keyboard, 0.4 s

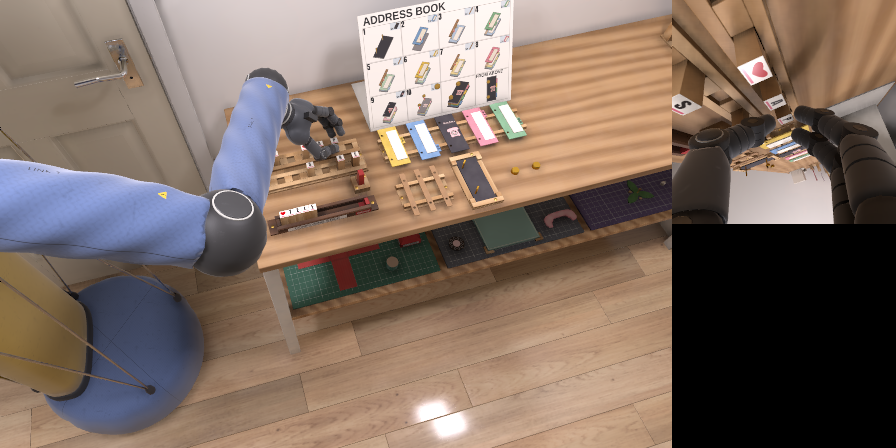R -24 1005 844, 61 76 22, 6 -32 95, 20, tips 0 -22 177, 15 22 178, -15 21 178. Base. Camera 1067, -1 86 51, 100 2 0

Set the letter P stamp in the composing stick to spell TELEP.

> f4 w1 x10 thumb 0 1 -1 index 0 1 0
